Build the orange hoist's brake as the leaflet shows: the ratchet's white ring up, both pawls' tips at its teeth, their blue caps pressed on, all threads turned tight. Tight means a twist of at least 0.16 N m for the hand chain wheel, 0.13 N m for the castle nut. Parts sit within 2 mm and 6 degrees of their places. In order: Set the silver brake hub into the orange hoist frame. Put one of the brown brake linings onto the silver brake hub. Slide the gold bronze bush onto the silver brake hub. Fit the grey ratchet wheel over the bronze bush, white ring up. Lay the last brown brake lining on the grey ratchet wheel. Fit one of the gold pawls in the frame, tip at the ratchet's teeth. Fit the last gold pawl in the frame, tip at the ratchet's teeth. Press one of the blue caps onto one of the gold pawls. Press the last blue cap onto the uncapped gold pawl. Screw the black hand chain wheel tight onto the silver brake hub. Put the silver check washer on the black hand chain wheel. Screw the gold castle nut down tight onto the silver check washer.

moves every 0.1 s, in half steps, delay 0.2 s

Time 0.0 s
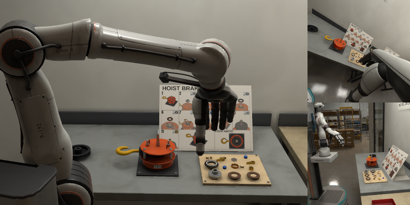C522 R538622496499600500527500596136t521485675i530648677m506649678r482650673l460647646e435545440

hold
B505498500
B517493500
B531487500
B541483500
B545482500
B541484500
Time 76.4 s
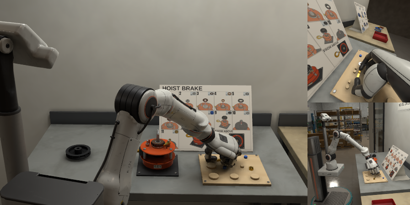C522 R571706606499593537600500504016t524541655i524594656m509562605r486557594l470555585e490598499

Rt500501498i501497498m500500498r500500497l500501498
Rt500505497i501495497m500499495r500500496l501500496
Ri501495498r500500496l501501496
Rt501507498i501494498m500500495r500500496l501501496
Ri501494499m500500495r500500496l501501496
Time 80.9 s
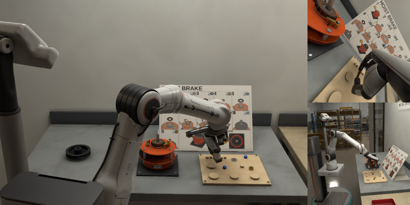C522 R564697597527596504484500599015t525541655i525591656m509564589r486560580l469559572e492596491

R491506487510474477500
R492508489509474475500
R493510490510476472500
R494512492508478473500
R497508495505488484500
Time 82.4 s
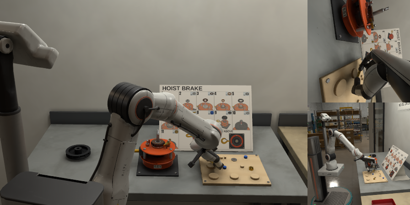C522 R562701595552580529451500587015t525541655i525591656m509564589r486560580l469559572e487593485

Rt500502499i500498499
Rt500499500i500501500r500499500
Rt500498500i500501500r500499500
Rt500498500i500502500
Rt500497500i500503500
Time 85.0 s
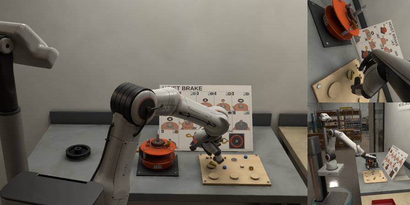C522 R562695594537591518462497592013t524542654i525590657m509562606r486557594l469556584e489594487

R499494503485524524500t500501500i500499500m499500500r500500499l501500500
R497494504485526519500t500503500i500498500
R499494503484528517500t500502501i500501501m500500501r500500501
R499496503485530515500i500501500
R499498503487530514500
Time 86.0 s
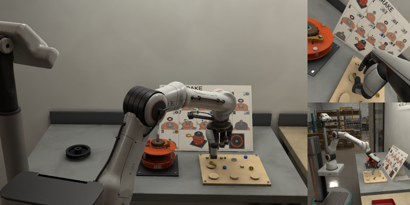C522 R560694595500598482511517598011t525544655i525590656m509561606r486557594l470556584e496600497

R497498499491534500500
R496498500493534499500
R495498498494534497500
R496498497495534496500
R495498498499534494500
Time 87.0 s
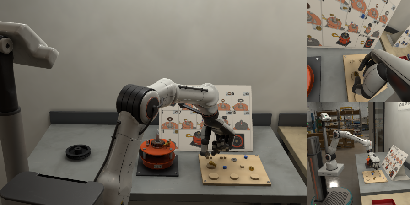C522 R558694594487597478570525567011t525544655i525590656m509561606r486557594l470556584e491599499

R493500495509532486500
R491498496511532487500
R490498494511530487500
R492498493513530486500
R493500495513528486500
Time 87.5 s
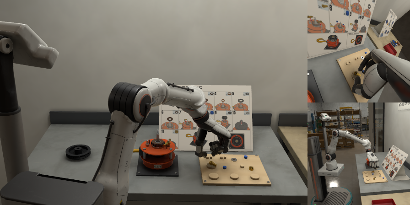C522 R557695594492599490590511542011t525544655i525590656m509561606r486557594l470556584e485596496

R494498497509516491500
hold
hold
hold
R514514504
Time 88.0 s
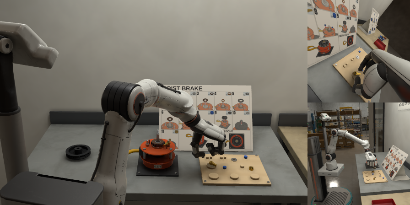C522 R556694593500600500597499525011t525544655i525590656m509561606r486557594l470556584e481594493

R525528509
R522536507
R510528502
R502516499
hold
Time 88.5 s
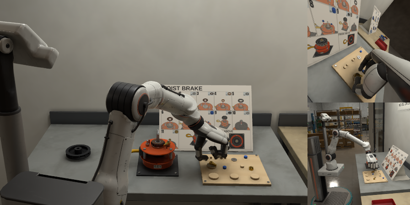C522 R560700595500600499597500525011t525544655i525590656m509561606r486557594l470556584e484596497

hold
Rt500503500i500497500
Rt500505500i500495500
Ri500495500
Rt500503500i501495500
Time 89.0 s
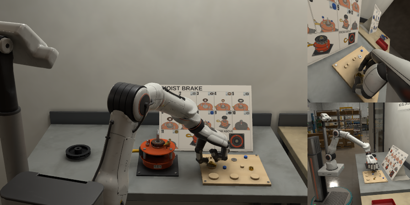C522 R560702595500600500597500525010t525544655i525589656m509561606r486557594l470556584e485597498

Rt500502500i501495500
Rt500503500i501495500
Rt500503500i500495500
Rt500500499i500498500
Rt500502498i500497498m500501499r500500498l500500499
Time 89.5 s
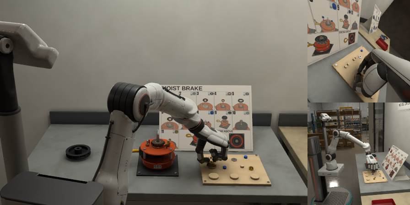C522 R560702595500600500597500525000t525550655i526581657m509561606r486557594l470556584e485597498

Rt501506496i501494496m500500496r500500496l500500496
Rt501509496i501492495m500499495r500500496l501500496
Rm500500495r500500496l501501496
Rt501510496i502491496m500500495r500500496l501501496
Rm500500496r500500496
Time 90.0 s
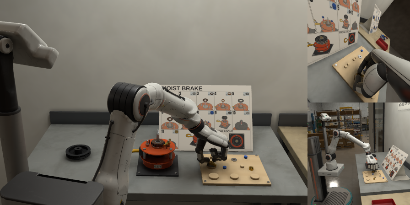C522 R560702595500600500597500525000t525549655i526580657m509561602r486557591l470556581e485597498

Rm500500496r500501496l500501497
R499496498i501491495m500500496r500501496l500501497
R497482499500498500500m500500496r499501496l500501497
R491464500500494500500m500500496r499501497l500501497
R479452500500482500500
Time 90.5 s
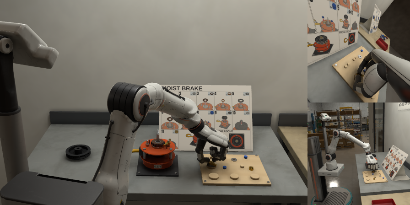C522 R560702595500600500597500525000t524550655i526580657m509562595r486557584l470558576e485597498

R469452501500470500500m500502498r500502498l500501498
R460456501500464500500
R455458501501462502500m500502498r500502499
R454462502501464502500r499502499
R452462503501464502500
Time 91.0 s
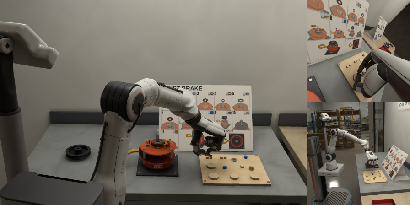C522 R554691596501600499589500545001t524549655i526580657m509563590r486559580l469559572e480593490

R449464502501464502500
R449464502501464502500
R447466503501462502500
R450466504501464502500
R450466504501464502500
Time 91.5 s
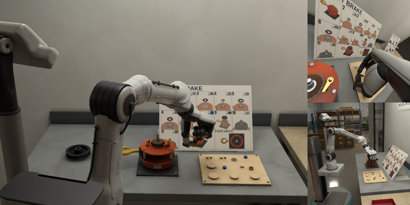C522 R540681597501600500569500572002t524549655i526580657m509564589r485561580l469559572e475590481

R450466504501464502500
R449466502499464503500
R449464502500464504500
R448466505502464504500
R447470503501464502500
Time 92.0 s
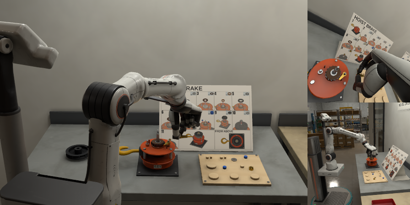C522 R526673598502600499540500592002t524549655i526580657m509564589r485561580l469559572e472589475

R446472504499462503500
R446474504499462503500
R444482505500464504500
R441488504500464504500
R441498504499464503500
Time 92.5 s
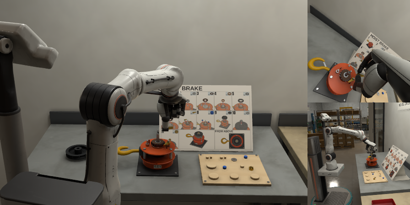C522 R512665600502600500506500600001t524549655i526580657m509564589r485561580l469559572e471589473

R443510503499464503500
R456530503499464503500
R470546502499466503500
R482554500499474503500
R493548499499482503500
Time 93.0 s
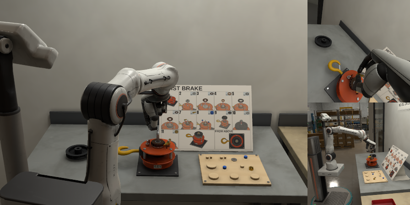C522 R497666601502600500471500596002t524549655i526580657m509564589r485561580l469559572e471589476

R499530498
R501508497501498502500
hold
R499498498
hold
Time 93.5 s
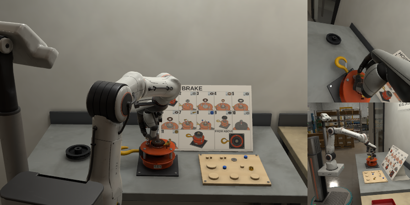C522 R494676601501600500457501590002t524549655i526580657m509564589r485561580l469559572e474590480

hold
R499504498
R499510498
R499514498
R499516498
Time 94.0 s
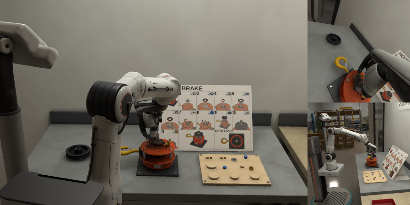C522 R494677601500600500458500591002t524549655i526580657m509564589r485561580l469559572e474590480

R501518497
R501518497t500507497i501493496
R501510497t500503499i500498499
Rt500499500i500501500
Ri500502500
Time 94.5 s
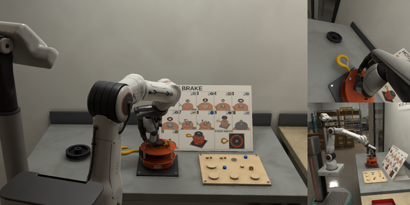C522 R494682601500600500458500591002t524549655i526580657m509564589r485561579l469559572e474590481

Rt501497500i500502500
Rt500495500i499506500m500499505r500498503l501498503
Rt500498500m500498510r500499505l500498504
Rm500497511r500497511l501497508
Rm500500508r500497510l500499506
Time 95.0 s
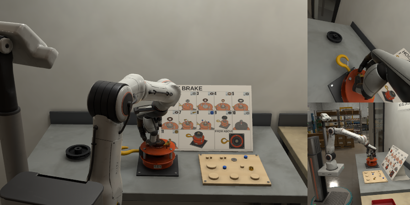C522 R494681601501600500457501590007t524546655i525585657m509563592r485560581l469558573e474590482

Rm500500503r500500508l501499503
Rm500500503r500500504l501500502
R500498500m499500503l501500502
Rm499500503r500499501l501500502
Rm500501502l500500503
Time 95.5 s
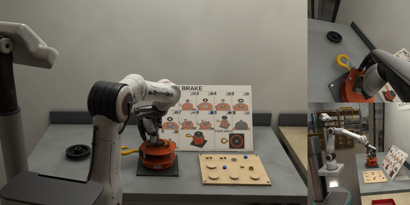C522 R494682601500600500457500591007t524546655i525587657m509561603r486558593l469556581e474590482

hold
R499496498
R499480498l501500501
R501458497
R511428494
R526412493t500499499i500500499
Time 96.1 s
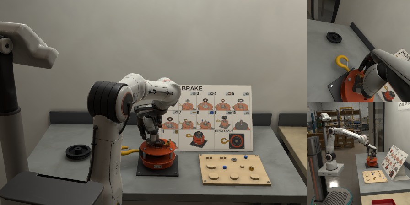C522 R494679601500600500458500591008t524546655i525588657m509562605r486557594l470556584e474590481

R555432489
R587464486498496501500t500499500
R602498483498494501500
R608520482498494501500
R605534481498494501500
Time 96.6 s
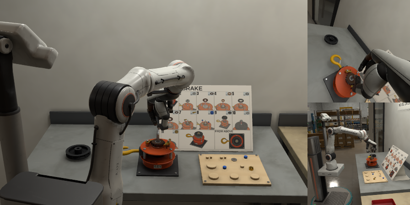C522 R508663599500600500456500590009t524545655i525588656m509562605r486557594l470556585e476590481

R603540482500494500500
R600542484499494498500
R600542484499496498500
R599540482499496498500
R599540482499494498500
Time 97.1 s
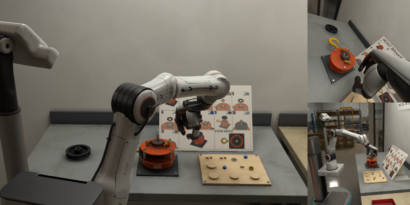C522 R537673595499600500451499587009t524545655i525588656m509562605r486557594l470556585e489595490

R601542481499494498500
R599542482499494498500
R593546483
R586552484499496498500
R563558487499496498500
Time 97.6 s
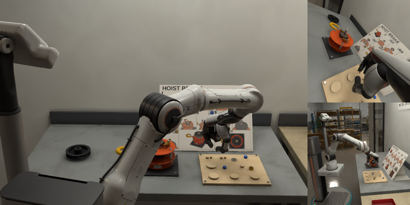C522 R564685590499600500446500584009t524545655i525588656m509562605r486557594l470556585e507605498

R533552494502496499500
R512530498
hold
hold
R496498497
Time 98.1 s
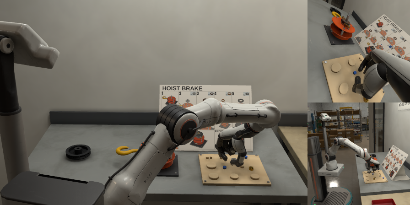C522 R577697588499600500443499582009t524545655i525588656m509562605r486557594l470556585e519616503

R496502500
R486512507
R479524516
R481532512
R491530505
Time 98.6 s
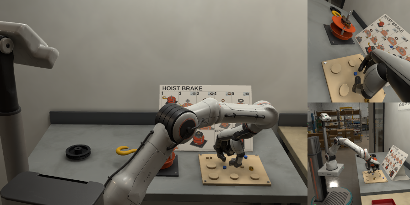C522 R575700589500600500443500582009t524545655i525588656m509562605r486557594l470556585e518615503

R496516500
hold
hold
Rt500503500i500497500
Rt500506500i500495500
Ri501495500
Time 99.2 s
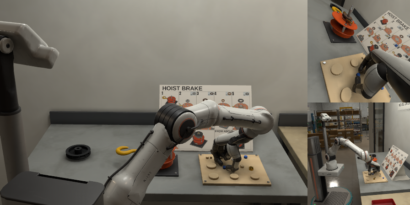C522 R573705591500600500443500582009t524545655i525588656m509562605r486557594l470556585e517616504

Ri501495500
Rt500502500i501495500
Rt500503500i500495500
R499498498t500499499i500499499
Rt500501498i500498498m500500499r500500498l500500499
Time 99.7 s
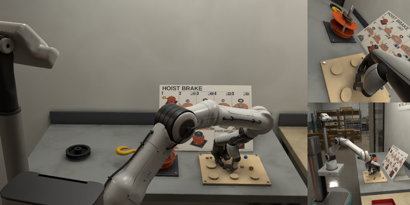C522 R573705591500600500443500582000t524551655i526581657m509562605r486557594l470556585e517615504

Rt501502498i501497498m500500496r500500496l500500496
Rt501504499m500500495r500500496
Ri500497499m500500495r500500496l501501496
Rt500503499i500498499m500500496r500500496l501501497
Rm500500496r500501496l501501497
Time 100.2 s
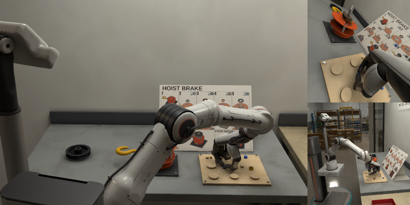C522 R573705591500600500443500582000t525551654i526580656m509562601r486557590l469556581e518616504

R497496499m500500496r500501497l500501497
R496482500r500502498
R487462500500502500500
R460444505499506498500
R433438510499510498500
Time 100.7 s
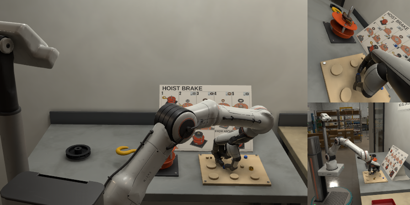C522 R573704591500600500443500582000t524551654i526580656m509562595r486558585l469558576e517615504

R414438513500510500500i500497499r500500499
R408446514500510500500t500504499m500501499r500501498l500500499
R404450515500510500500t501504498i501496498m500501497r499501497l500501498
R404450515501510502500t501505498m500501497r499501497l500501497
R402450515501510502500i501495497m500501497r500501497
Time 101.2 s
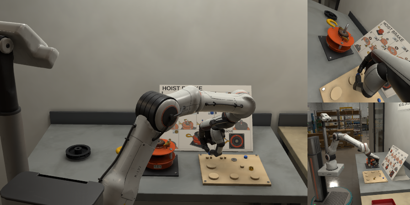C522 R555689594501600500450500587000t524551655i526580657m509563594r486559584l469558576e502603498

R404454515501510502500t501506497m500501498
R402456515501510502500i501494498m500500498
R404462515500510500500r499501499
R422486511500508500500
R447510507501504502500
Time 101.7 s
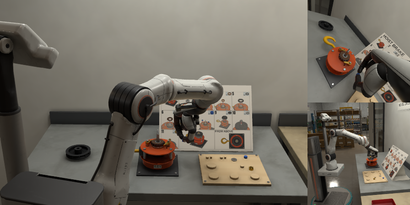C522 R528676598500600500460500591000t525551655i526580656m509564590r486560580l469559573e485594489

R474514502501502502500
R493504499
Ri500495497l500501499
Rt500504498i500497498l501500500
Rt500503499m500500502r500499502l501499502
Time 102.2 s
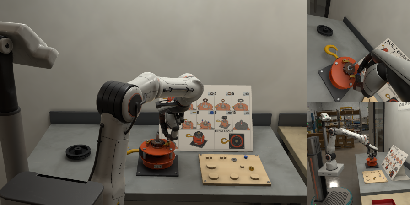C522 R516676601501600500464501593000t525551655i526580657m509564589r485561580l469559573e480591485

R499502498m500499504r500499503
R497508499m500499504r500499503l501499503
R498514501m500499503
R500516500
R501510497
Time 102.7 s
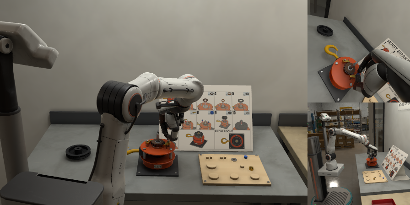C522 R516677601500600500464500593000t524551655i526580657m509563593r485560583l469558575e480592485

hold
hold
R499506498
R499512498
R499516498r500500501
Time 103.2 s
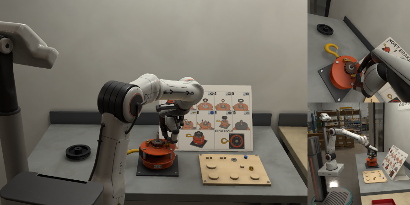C522 R516680601500600500464500593000t524551655i526580656m509562594r485560584l469558576e480592486

R499520498r501500500
R499520498t501505499i501496499m500501498r500500498l501500499
R499516498m500501497r500501497l500501498
R499508498t501506499i501495499m500501497r499501497l500501497
R499498498t501507498i501494498m500501498l500501498
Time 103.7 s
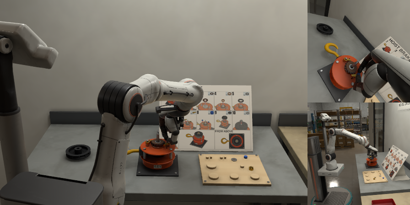C522 R516681601500600501464500593000t524550654i526580656m509562594r486560583l469558576e480592486

R499494498m500501498r500501498
R499490498
R499488498t500504498i500496498
Rm500499501
R499492498t501504498r500500501
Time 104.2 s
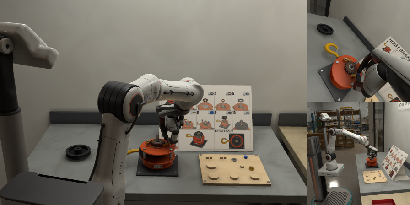C522 R516680601500600500464500593000t524551655i526580657m509564589r486561580l469559573e480592486

R499492498t501505498i501495497r499500500
Ri501494497m500501499
Rt501506497
Rt501505498i501495497
R499494498t500502499i500499499m500499501
R499496498t500499500i500501500
Rt500498500i500502500
Rt500497500i500503500
R501500497t500497500i499505500m500500502r500499501l500499501
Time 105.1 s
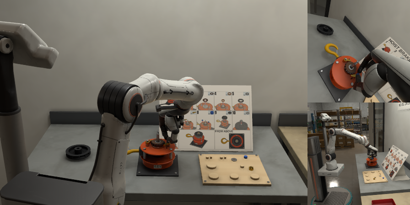C522 R516679601500600500464500593000t524551655i526580657m510563590r485561580l469559573e480592486

Rt500497499i499505499m500499508r500499502l501497504
Rm499500508r501497509l502496505
Rt501500500m499500509r500500507l501499507
R499496498m500500503r500499504l501500505
R501480497m500500503r500500503l501500503
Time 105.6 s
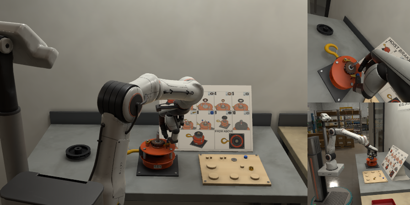C522 R516679601500600500464500593007t524546654i525586657m509562597r486559584l469556576e480592486

R511464499t500498500i500501500m500500503r500500503l501500503
R544468502500504500500t500498500r500500503
R580484505500510500500m500500503r500500503l500500502
R603504507501512502500r500499502
R607518507500512500500
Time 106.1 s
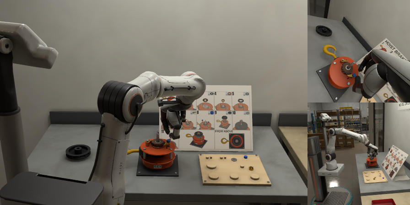C522 R520674601501600500465500593008t525546655i525588657m509562603r486558591l470556583e481592486

R609524506500514500500r500499501
R606524508500514500500
R607524507501514497500
R607524507501514497500
R607522507501514497500
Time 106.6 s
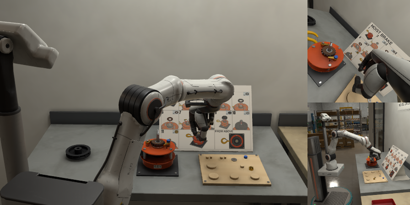C522 R549678604499600499476500597009t525545655i525589657m509562605r486557594l469555584e495599496

R606522508501512497500
R606522508503514496500
R606524508503514496500
R604530509503514496500
R594538507501512497500
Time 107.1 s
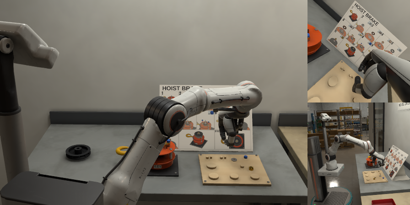C522 R578685606499600499488501599009t525545655i525589657m509562605r486557594l469555584e512612505

R568546505501510497500
R540548504503508496500
R515528503
R503506501
hold
